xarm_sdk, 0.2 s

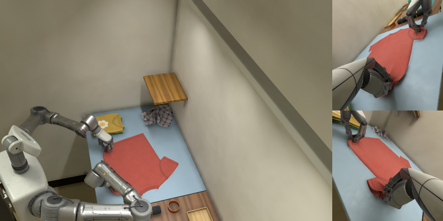R 447 -103 817, 0 0 -100, 100 7 0, 0, tips 19 50 130, 25 62 135, 6 59 134, -11 56 132. L 569 165 817, 0 0 -100, -58 82 0, 0, tips 19 -51 131, 25 -63 136, 7 -61 134, -11 -56 131. Base. Camera -38 -1057 2435, 49 55 -68, 79 -61 7
right.set_servo_cartesian([447.0, -103.1, 816.8, 179.8, 0.2, 93.9])
right.set_gripper_position(0)
right.move_thumb(18.8, 50.2, 130.5)
right.move_index(25.1, 61.5, 135.2)
right.move_middle(6.2, 59.2, 134.2)
right.move_ring(-10.9, 56.5, 131.6)
left.set_servo_cartesian([568.7, 165.2, 817.1, -179.9, 0.0, -144.6])
left.set_gripper_position(0)
left.move_thumb(18.8, -50.5, 130.8)
left.move_index(25.0, -62.7, 135.5)
left.move_middle(6.8, -60.5, 134.4)
left.move_ring(-11.2, -56.1, 131.3)
base.move(0.0, 0.0, 0.0)

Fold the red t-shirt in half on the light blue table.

right.set_servo_cartesian([447.3, -102.8, 822.6, 180.5, -0.1, 94.4])
right.move_thumb(20.8, 71.1, 120.2)
right.move_index(21.7, 42.6, 127.1)
right.move_middle(6.0, 51.1, 130.1)
right.move_ring(-10.9, 56.2, 131.5)
left.set_servo_cartesian([569.2, 165.4, 818.1, -180.2, -0.2, -144.6])
left.move_thumb(20.8, -72.1, 119.5)
left.move_index(22.3, -44.1, 127.3)
left.move_middle(6.3, -51.5, 130.3)
left.move_ring(-11.8, -56.2, 131.3)
